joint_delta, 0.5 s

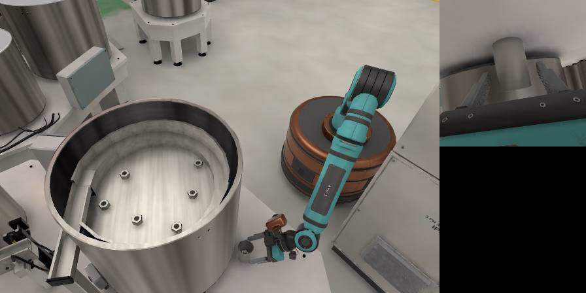R joints 23 45 99 -89 47 135, 828 -498 63, 8 -83 -56, 100 10 0, 80. Camera 1294 -569 1141, -68 -8 -73, -12 99 0

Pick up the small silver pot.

R511533478455529540500
